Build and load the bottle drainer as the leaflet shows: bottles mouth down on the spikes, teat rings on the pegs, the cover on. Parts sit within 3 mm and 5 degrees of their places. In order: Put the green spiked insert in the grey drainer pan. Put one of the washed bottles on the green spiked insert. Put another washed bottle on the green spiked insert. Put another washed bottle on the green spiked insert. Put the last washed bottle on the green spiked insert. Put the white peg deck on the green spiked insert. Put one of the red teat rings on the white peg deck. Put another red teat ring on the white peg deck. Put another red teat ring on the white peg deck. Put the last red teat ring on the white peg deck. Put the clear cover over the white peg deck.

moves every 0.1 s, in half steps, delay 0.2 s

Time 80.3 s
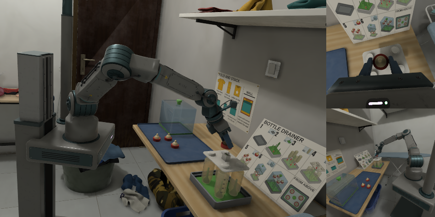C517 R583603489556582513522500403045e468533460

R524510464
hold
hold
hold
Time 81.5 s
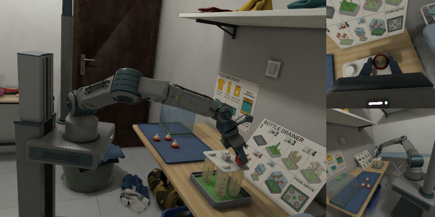C517 R594614483556582511521500402045e477547457

R500510500500498500500
hold
R500500500
hold
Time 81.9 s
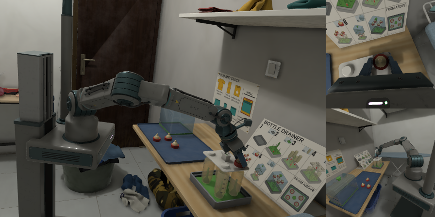C517 R594615483556582512522500402045e477549456

hold
R500500500500500500520
hold
hold
hold
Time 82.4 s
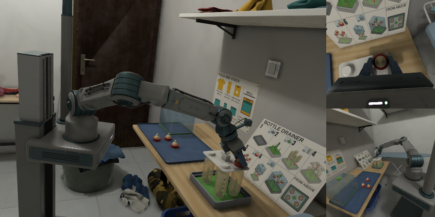C517 R594615483556582512522500402065e477549456

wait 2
R490468498
R476438501
R456416516
R440426540
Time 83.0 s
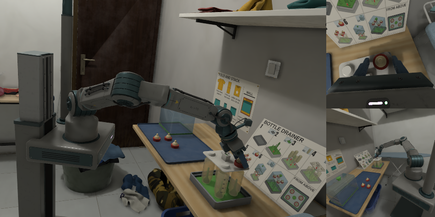C517 R593612482556582512522500402065e474545456

R432456565500494500500
R427492582500488500500
R430520594500486500500
R431532597500488500500e481464520
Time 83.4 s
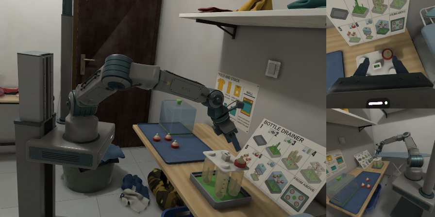C517 R581600491556582513524499403065e465532458

R431536597501488503500e489464526
R430536594501490503500e494460534
R431536597502490501500
R431538599500488500500
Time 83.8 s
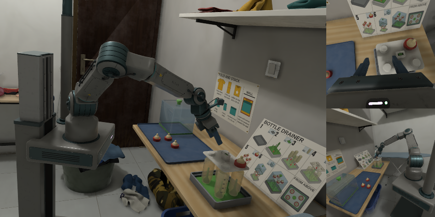C517 R565607512554582518532499405065e462524464

R431536597500488500500
R430536594501490503500
R430536596501490503500e514466571
R430538596499490502500e520488545
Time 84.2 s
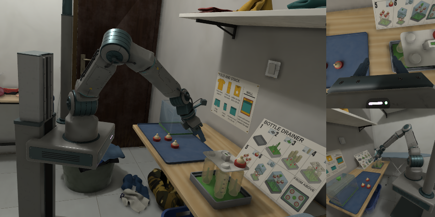C517 R553613529554582521538499408065e462513478

R430538594499490502500e531512515
R430536594502490501500e543530496
R430534594502490501500e554538496
R432536595500490500500e564542507
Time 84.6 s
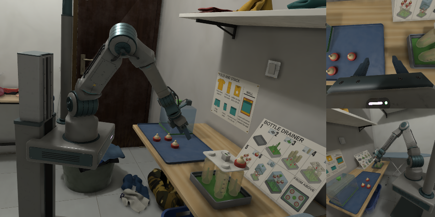C517 R537622551551582525545499411065e468514483

R432536595500490500500e569544522
R432536595500488500500e572546534
R431536593499488502500e572546550
R433536593499490502500e575548564
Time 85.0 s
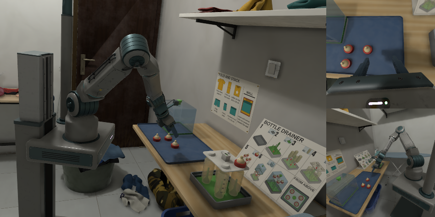C517 R525628568550582529551499414065e482523487

R431536593500490500500
R433534593500490500500
R439532583500490500500
R449526570500492500500
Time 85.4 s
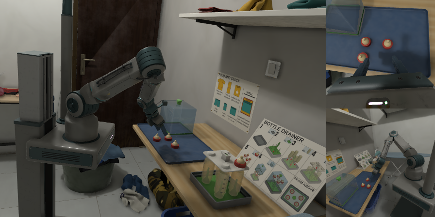C517 R510636589547582533558499418065e496533502

R468516541
hold
hold
hold
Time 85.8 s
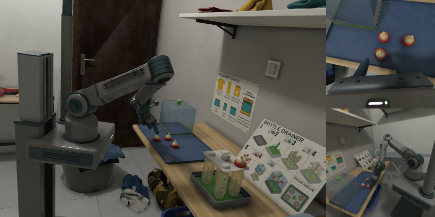C517 R503640599546582534561499420065e501538514

hold
R512520507e514526502
R522540514e527546509
R529554519e531554515
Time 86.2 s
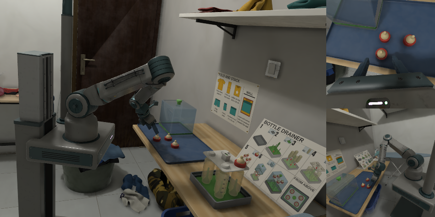C517 R503640598546582534561499421065e502539513

R529548519e525548517
R522538516500498500500e519538512
R516526509
R507514505
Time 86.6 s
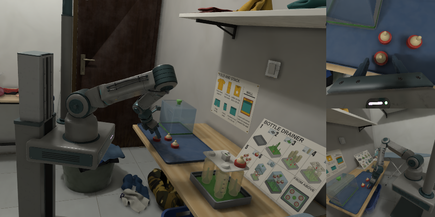C517 R508650602546582534561499421065e507549517

hold
hold
hold
R500498500500500500473
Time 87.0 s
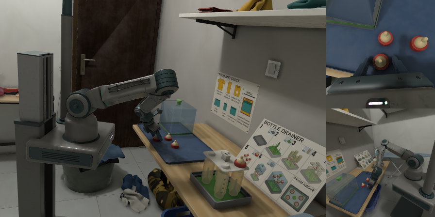C517 R510652603546582535561499421065e508551517

hold
R500500500
hold
hold
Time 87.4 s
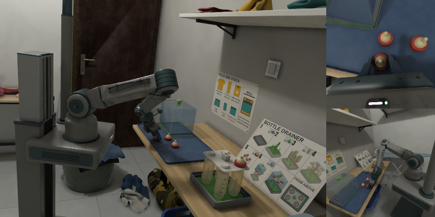C517 R510652603546582535561499421045e508550517

hold
R498500499500500500490e498492506
Re490476518
Re485462526
R501494498e481458525
R506468492
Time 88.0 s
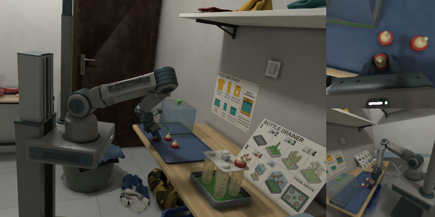C517 R510652603546582535561499421045e506546520

R514440482
R528424460
R541426437
R555440419
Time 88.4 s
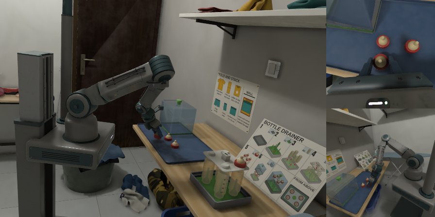C517 R514640598546582535561499421045e499533517

R560454412e436442426
R564462410e438454435
R563464407
R563466407500498500500
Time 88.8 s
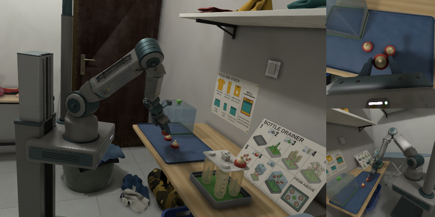C517 R526631580546582535561499421045e485520502

R563468407
R564468408
R564468408
R564468408
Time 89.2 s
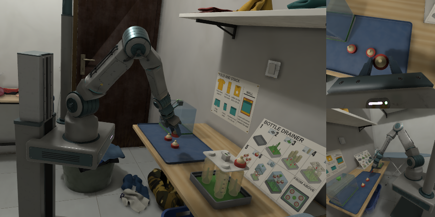C517 R537625563545582535562499422045e473511499

R564466410
R563464407
R562466404
R562468404
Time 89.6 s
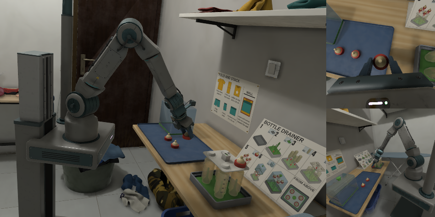C517 R550618545545582535563499422045e467504510

R563468405500498500500
R563470407
R563472405
R563476405
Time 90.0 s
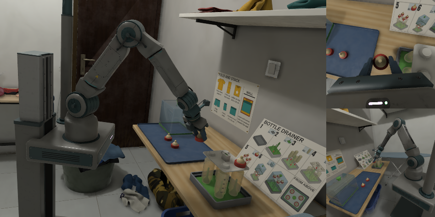C517 R564610524544582536564499423045e470506508

R563480405
R557486415
R546492432
R524496462
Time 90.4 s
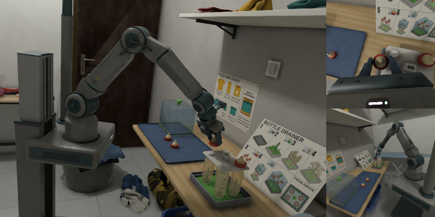C517 R576607506544582536564499423045e476512503

R510498487
hold
R500500500
hold
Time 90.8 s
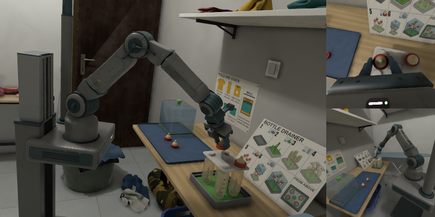C517 R579606503545582536563499423045e479515501

R507500505
R519502512
R528504516500498500500
R528508516
R522514514
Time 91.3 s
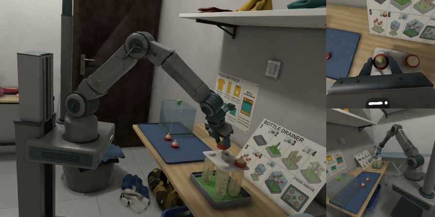C517 R581607504545582536563499423045e481516502

R514524508
R507528505
R502524501
R500518500
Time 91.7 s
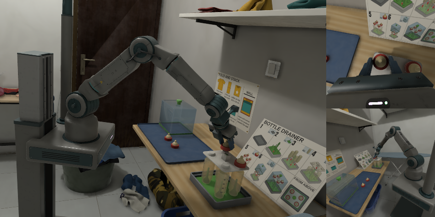C517 R585610507544582536564499423045e484519502

R500516500
R500512500
R500506500
hold
